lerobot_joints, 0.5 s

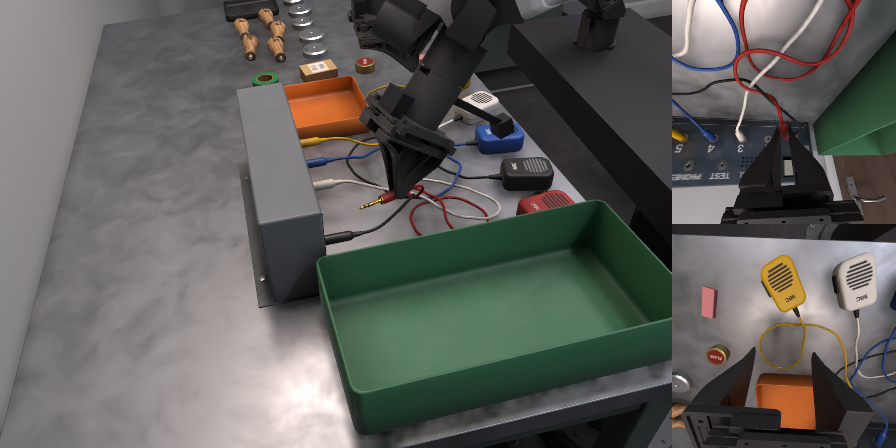R joints 1 28 91 62 92 0, 400 -301 82, -2 -3 -100, -1 100 -3, 75. L joints 36 37 81 37 118 48, 494 51 75, 58 16 -80, -31 95 -3, 11. Camera 622 608 526, -6 -75 -66, -99 14 -7
{"right_j1.pos": 0.8, "right_j2.pos": 28.4, "right_j3.pos": 90.7, "right_j4.pos": 62.0, "right_j5.pos": 91.9, "right_j6.pos": 0.1, "right_grip.pos": 100, "left_j1.pos": 35.7, "left_j2.pos": 37.4, "left_j3.pos": 81.1, "left_j4.pos": 36.6, "left_j5.pos": 118.0, "left_j6.pos": 47.8, "left_grip.pos": 15}

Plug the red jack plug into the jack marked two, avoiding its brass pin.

{"right_j1.pos": 0.8, "right_j2.pos": 28.4, "right_j3.pos": 90.7, "right_j4.pos": 62.0, "right_j5.pos": 91.9, "right_j6.pos": 0.1, "right_grip.pos": 100, "left_j1.pos": 34.3, "left_j2.pos": 41.5, "left_j3.pos": 80.7, "left_j4.pos": 25.5, "left_j5.pos": 112.9, "left_j6.pos": 30.8, "left_grip.pos": 2}
